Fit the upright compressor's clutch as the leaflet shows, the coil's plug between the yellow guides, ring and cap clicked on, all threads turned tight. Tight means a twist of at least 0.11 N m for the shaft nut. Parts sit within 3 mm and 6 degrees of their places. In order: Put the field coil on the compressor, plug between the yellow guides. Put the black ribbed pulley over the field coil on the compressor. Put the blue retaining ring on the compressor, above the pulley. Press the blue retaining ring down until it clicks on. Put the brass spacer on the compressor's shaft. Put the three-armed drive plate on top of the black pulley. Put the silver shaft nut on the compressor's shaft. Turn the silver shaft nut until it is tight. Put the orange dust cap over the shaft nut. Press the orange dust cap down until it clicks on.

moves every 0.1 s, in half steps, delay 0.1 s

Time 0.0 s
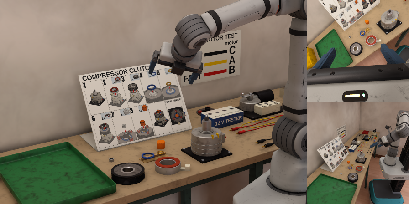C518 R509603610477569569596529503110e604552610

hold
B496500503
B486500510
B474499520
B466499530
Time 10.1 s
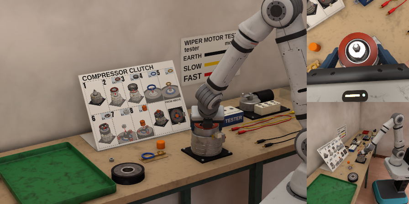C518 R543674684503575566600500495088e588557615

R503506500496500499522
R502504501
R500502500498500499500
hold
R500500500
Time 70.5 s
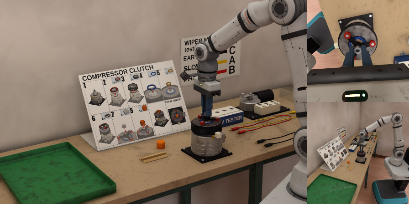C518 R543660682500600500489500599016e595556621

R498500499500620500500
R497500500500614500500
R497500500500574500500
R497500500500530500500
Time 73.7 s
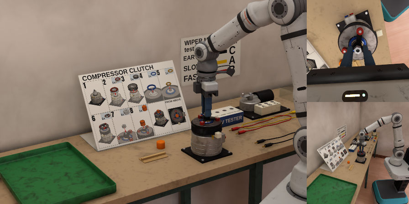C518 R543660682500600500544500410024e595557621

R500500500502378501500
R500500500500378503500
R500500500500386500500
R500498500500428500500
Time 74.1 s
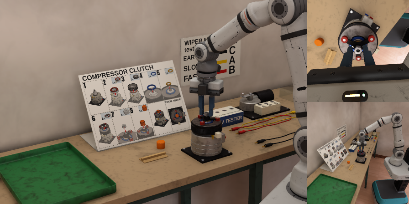C518 R543660682500600500598500482024e595557621

R500500500500472500500
hold
hold
R500500500500500500476
hold
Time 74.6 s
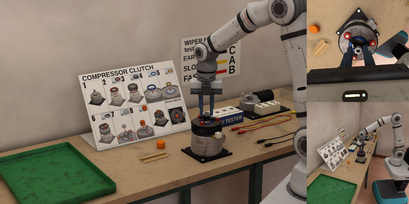C518 R543660682500600500599500487024e595557621

hold
hold
R500500500500508500500
R500500500500550500500
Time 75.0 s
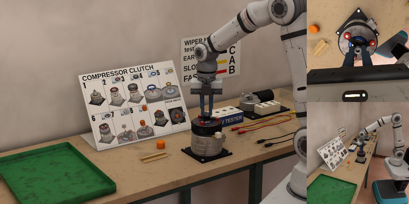C518 R543660682500600500599500486016e595557621

R500500500500594500500
R500500500500616500500
R500500500500620500500
R500500500498622499500
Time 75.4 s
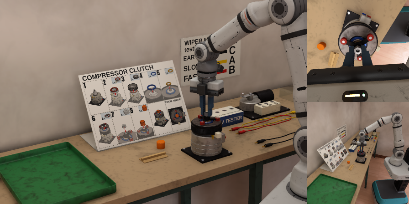C518 R543660682499600500563500422016e595556621

R500500500498622499500
R500500500500622497500
R500500500500622497500
R500500500498622499500
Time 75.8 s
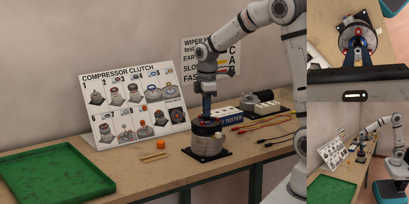C518 R543660682500600500480500402016e595557621

R500500500500622500500
R500500500498622499500
R498500499498622499500
R498500499498620499500
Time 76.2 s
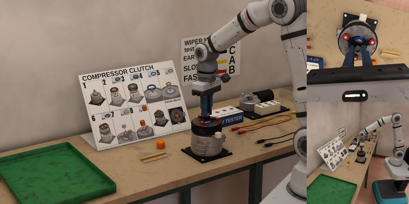C518 R543660682500600500412500452016e595557621

R498500499500620500500
R498500499501622498500
R498500499500622497500
R498500499498622499500
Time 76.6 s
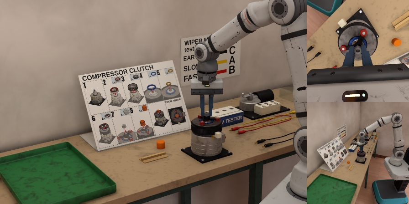C518 R543660682500600500407500536016e595557621

R498500499500622500500
R498500499500622500500
R498500499500622500500
R498500499500622500500
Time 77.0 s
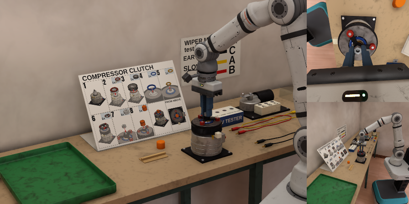C518 R543660682500600500458500591016e595557621

R498500499498622499500
R498500499498622499500
R498500499500614497500
R498500499500574500500
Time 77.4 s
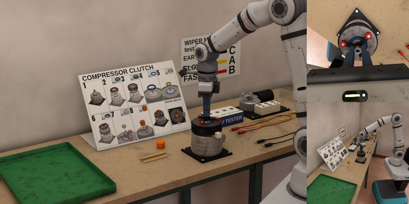C518 R543660682500600500551500586016e595557621

hold
R498500499500504500500
hold
hold
R498500499500500500510
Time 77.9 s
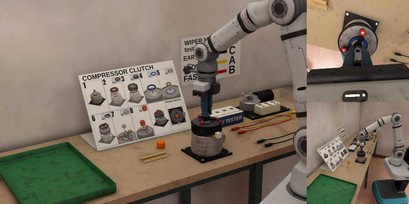C518 R543660682500600500561500579016e595557621

R498500499500500500508
hold
hold
R502498501500492500500
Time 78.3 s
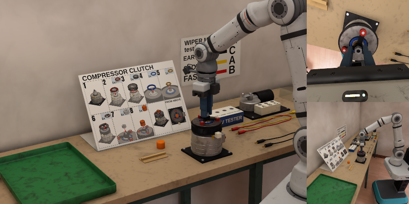C518 R543660682500600500562500579024e595557621

R500498500500450500500
R500500500500406500500
R500500500500384500500
R500500500499380502500
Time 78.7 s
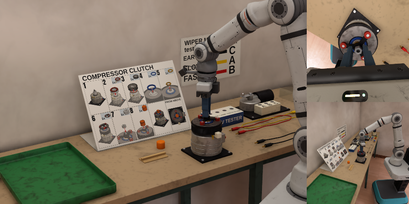C518 R543660682500600500511500599024e595557621

R500500500499378502500
R500500500499378502500
R500500500500378500500
R500500500500380500500
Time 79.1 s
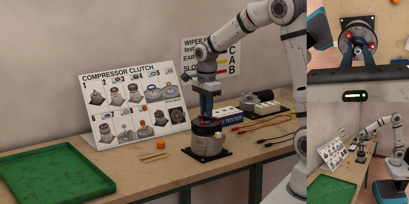C518 R543660682500600500424500565024e595557621

R500500500499380502500
R500500500499378502500
R502498501500378503500
R500498500502378501500
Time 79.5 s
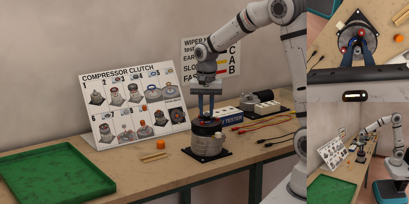C518 R543660682500600500400500494024e595557621

R501500498500378500500
R500500500500378500500
R500500500500378500500
R500498500500380500500
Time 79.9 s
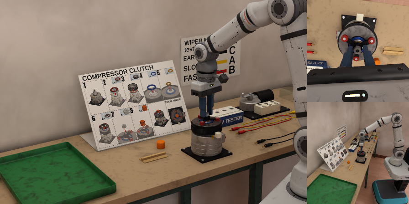C518 R543660682500600500450500414024e595557621

R500500500500380500500
R500500500499378502500
R500500500499378502500
R500500500500378500500
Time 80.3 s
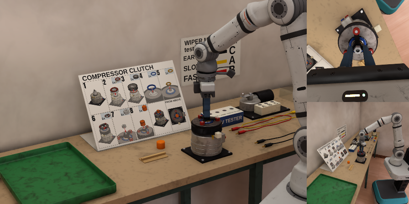C518 R543660682500600500534500406024e595557621

R500500500502378501500
R500500500499378502500
R501498498499380502500
R500500500500388500500
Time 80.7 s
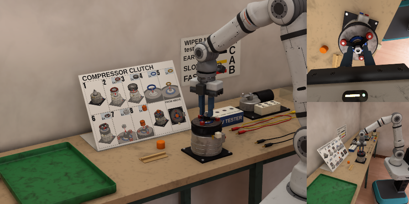C518 R543660682500600499589500455024e595557621

R500500500502426501500
hold
hold
hold
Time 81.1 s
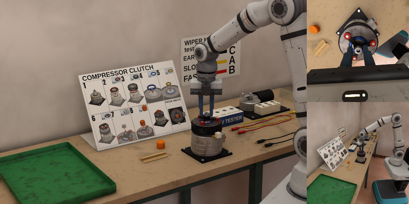C518 R543660682500600500599500486024e595557621

R500500500500500500476
hold
hold
hold
hold
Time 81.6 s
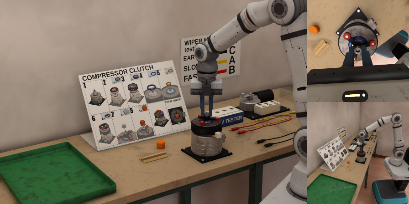C518 R543660682500600500599500487016e595557621

hold
R500498500500526500500
R500500500500572500500
R500500500500608500500
R500500500500620500500
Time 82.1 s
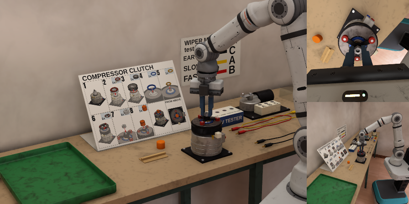C518 R543660682500600500584500446016e595557621

R500500500498622499500
R500500500498622499500
R500500500500622497500
R500500500500622497500
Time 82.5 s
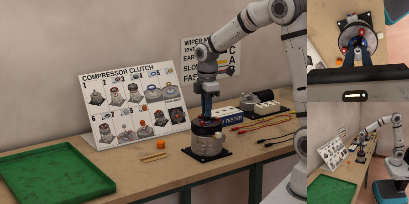C518 R543660682500600500512500401016e595557621

R500500500498622499500
R500500500498620499500
R500500500498620499500
R498500499498622499500
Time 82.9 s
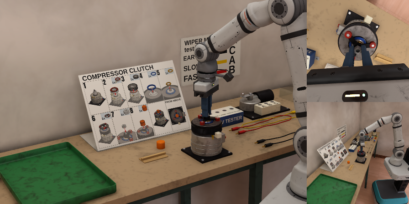C518 R543660682500600500432500426016e595557621

R498500499500622500500
R498500499500622500500
R498500499498622499500
R498500499498622499500
